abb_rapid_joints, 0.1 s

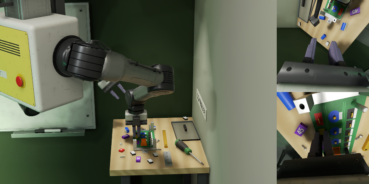R joints 68 2 -112 65 78 -61 -156, 508 36 32, 0 0 -100, 72 -70 0, 7. L joints 19 20 -15 102 49 -81 78, 544 174 176, 38 -53 -76, -69 38 -61, 31. Torso joints 512. Base. Camera -758 -1236 884, 67 66 -34, 70 -72 -2
T_ROB_R: MoveAbsJ [68.2,2.0,-112.1,64.7,78.2,-61.1,-155.8], vmax, fine, tool0;
T_ROB_R: g_MoveTo 6.7;
T_ROB_L: MoveAbsJ [19.3,20.3,-14.6,102.4,48.5,-80.6,78.0], vmax, fine, tool0;
T_ROB_L: g_MoveTo 31.2;
Set_torso [511.8];
Set_base [0.0,0.0,0.0];

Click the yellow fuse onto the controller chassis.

T_ROB_R: MoveAbsJ [68.3,2.1,-112.1,65.0,78.2,-61.3,-155.4], vmax, fine, tool0;
T_ROB_R: g_MoveTo 16.7;
T_ROB_L: MoveAbsJ [19.2,20.2,-14.6,102.3,48.5,-80.5,78.0], vmax, fine, tool0;
